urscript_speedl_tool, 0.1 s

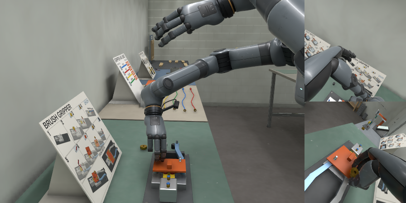R 25 422 967, 0 100 1, 6 1 -100, 30, tips 17 23 124, 26 70 125, 6 70 125, -13 40 66. L 62 5 851, -48 55 68, 80 -4 60, 96, tips 17 13 122, 29 -106 123, 6 -107 125, -18 -107 121. Base. Camera 505, 0 23 97, 100 0 0

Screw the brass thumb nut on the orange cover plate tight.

speedl(in_tool([0.003, -0.001, -0.007, -0.03, 0.03, -1.35]), a=5) # right
rq_move(194) # right
set_thumb([0.000, 0.024, 0.000]) # right
set_index([-0.004, -0.030, 0.000]) # right
set_middle([0.000, -0.025, 0.000]) # right
set_ring([0.000, 0.000, 0.000]) # right
speedl(in_tool([0.000, 0.000, 0.000, 0.00, 0.00, 0.00]), a=5) # left
rq_move(0) # left
set_thumb([0.000, 0.000, 0.000]) # left
set_index([0.000, 0.000, 0.000]) # left
set_middle([0.000, 0.000, 0.000]) # left
set_ring([0.000, 0.000, 0.000]) # left
set_base([0.000, 0.000, 0.00])
